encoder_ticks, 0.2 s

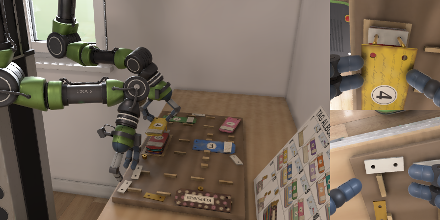R joints -22 -8 98 -36 -109 -68, 365 -167 65, -4 0 -100, 11 99 0, 50, tips 0 -34 131, 12 33 132, -12 33 133. L joints -17 -20 113 -14 -54 -158, 394 150 96, 2 0 -100, 100 1 2, 45, tips 0 31 129, 12 -30 131, -12 -30 131. Torso joints 783. Base. Camera 638 -930 583, -19 91 -37, 98 21 1
1792,1952,3163,1642,806,1275,50,0,-34,131,12,33,132,-12,33,133,1856,1816,3334,1886,1438,246,45,0,31,129,12,-30,131,-12,-30,131,783,0,0,2048

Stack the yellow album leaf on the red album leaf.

1792,1952,3163,1642,806,1275,50,0,-34,131,12,33,132,-12,33,133,1873,1813,3329,1897,1449,229,30,0,16,123,12,-18,127,-12,-18,127,783,0,0,2048
